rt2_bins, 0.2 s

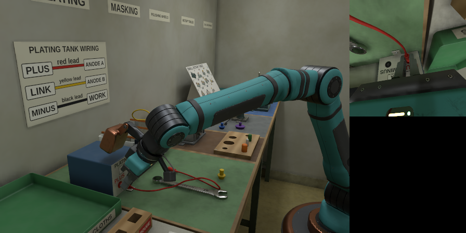R 680 714 40, 57 2 -82, -5 100 0, 10. Camera 264 1226 415, 44 -85 -27, -89 -46 0

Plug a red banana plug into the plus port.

0 133 128 128 128 128 128 254
